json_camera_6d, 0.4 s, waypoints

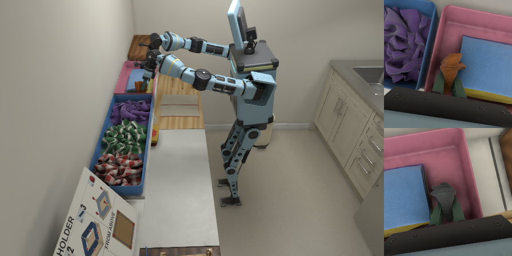R -317 -442 1984, -38 65 66, -4 -72 69, 19. L -299 -250 1717, -38 79 48, -5 -53 84, 16. Base. Camera 1348, 2 -78 -62
{"right": {"position": [-0.317, -0.442, 1.984], "rotation": [-0.925, -0.238, -0.297, -0.037, -0.720, 0.693], "gripper": 0.019}, "left": {"position": [-0.299, -0.250, 1.717], "rotation": [-0.924, -0.298, -0.239, -0.046, -0.535, 0.844], "gripper": 0.016}, "base": [0.000, 0.000, 0.000]}

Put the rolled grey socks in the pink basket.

{"right": {"position": [-0.318, -0.440, 1.995], "rotation": [-0.929, -0.223, -0.295, -0.039, -0.733, 0.679], "gripper": 0.017}, "left": {"position": [-0.299, -0.242, 1.719], "rotation": [-0.927, -0.295, -0.231, -0.045, -0.523, 0.851], "gripper": 0.014}, "base": [0.000, 0.000, 0.000]}
